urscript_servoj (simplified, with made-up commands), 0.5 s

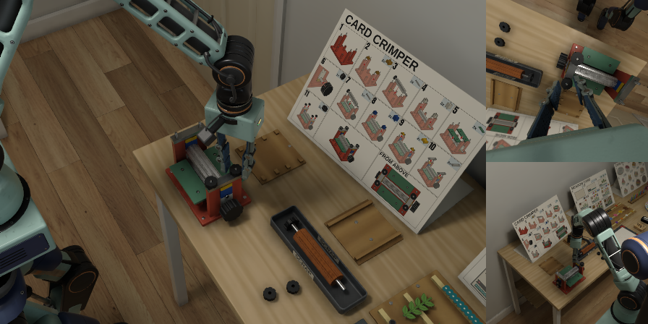R joints -12 33 -37 109 27 46 106, 475 -133 141, 1 0 -100, -56 83 -1, 33. Torso joints 376. Base. Camera 63 -766 1104, 35 51 -78, 83 -56 1
servoj([-0.2163, 0.5715, -0.6447, 1.9077, 0.4769, 0.8064, 1.8582])
rq_move(194)
set_torso([0.376])
set_base([0.000, 0.000, 0.0000])

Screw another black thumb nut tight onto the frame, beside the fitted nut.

servoj([-0.0167, 0.5131, -0.3846, 1.9040, 0.2745, 0.7658, 0.9335])
set_base([0.000, 0.000, 0.0002])
